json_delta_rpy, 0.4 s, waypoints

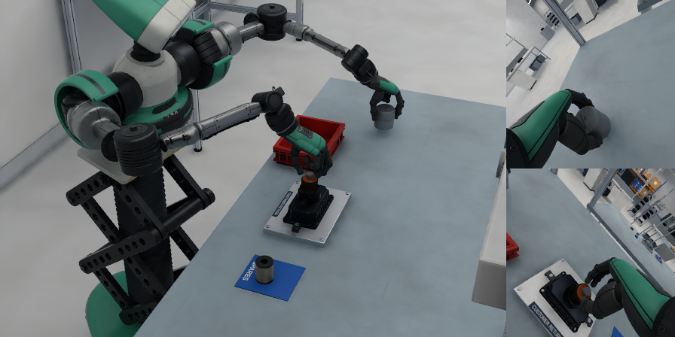R 530 63 136, 0 0 -100, 86 51 0, 28, tips 15 25 124, 24 67 125, 6 68 125, -10 40 66, -21 39 60. L 484 542 60, -1 0 -100, -58 -82 0, 50, tips 14 -14 124, 24 -79 125, 5 -80 125, -10 -43 56, -22 -41 51. Base. Camera 1356 -1235 1151, -51 66 -55, 80 60 -2

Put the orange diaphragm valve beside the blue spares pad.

{"right": {"position": {"x": -0.2, "y": 0.1, "z": -5.2}, "grip": 0.17, "thumb": {"thumb_x": 0.1, "thumb_y": 8.3, "thumb_z": -0.6}, "index": {"index_x": 0.0, "index_y": -5.3, "index_z": -0.6}, "middle": {"middle_x": 0.0, "middle_y": -5.7, "middle_z": -0.6}, "ring": {"ring_x": 0.0, "ring_y": 0.0, "ring_z": -2.8}, "little": {"little_x": 0.5, "little_y": 0.0, "little_z": -2.7}}, "left": {"position": {"x": 0.0, "y": -0.1, "z": 0.1}, "grip": 0.37, "thumb": {"thumb_x": 4.5, "thumb_y": -47.0, "thumb_z": -16.9}, "index": {"index_x": -2.8, "index_y": 24.8, "index_z": -6.0}, "middle": {"middle_x": 0.1, "middle_y": 23.1, "middle_z": -7.2}, "ring": {"ring_x": -0.2, "ring_y": 0.5, "ring_z": 0.3}, "little": {"little_x": 0.4, "little_y": 0.0, "little_z": 0.1}}, "base": {"forward": 0.0, "left": 0.1, "turn_left": 0.0}}
